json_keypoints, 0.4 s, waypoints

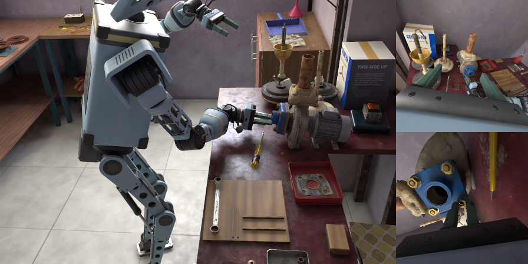R 591 -71 828, 92 -37 -16, -13 9 -99, 18. L 491 167 1180, 64 -67 -39, -72 -69 0, 90. Base. Camera -50 -1456 1773, 18 82 -55, 97 -25 -6
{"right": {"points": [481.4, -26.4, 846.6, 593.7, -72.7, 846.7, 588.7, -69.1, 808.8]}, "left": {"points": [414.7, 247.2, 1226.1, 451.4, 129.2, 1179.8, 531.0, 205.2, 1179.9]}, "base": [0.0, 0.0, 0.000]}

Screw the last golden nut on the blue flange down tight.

{"right": {"points": [480.7, -28.4, 846.0, 595.8, -71.2, 853.0, 584.3, -77.1, 801.2]}, "left": {"points": [414.2, 246.8, 1225.9, 451.2, 128.6, 1180.3, 530.6, 204.7, 1180.0]}, "base": [-0.4, -0.5, 0.000]}
